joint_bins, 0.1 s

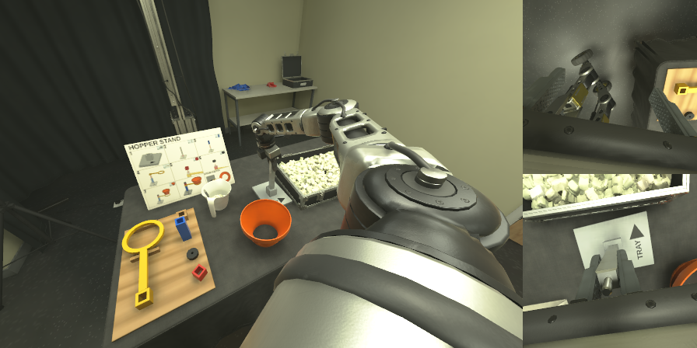R joints 85 66 -107 58 -95 76 111, 429 -598 179, -11 -25 -96, -90 43 0, 20. L joints 94 77 -87 135 95 -94 107, 301 276 306, 0 0 -100, 75 -66 0, 110. Torso joints 472. Base. Camera 90 -66 618, 48 -63 -61, -80 -61 0

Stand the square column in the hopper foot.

128 128 128 129 128 128 128 0 128 128 128 128 128 128 128 255 128 128 128 128
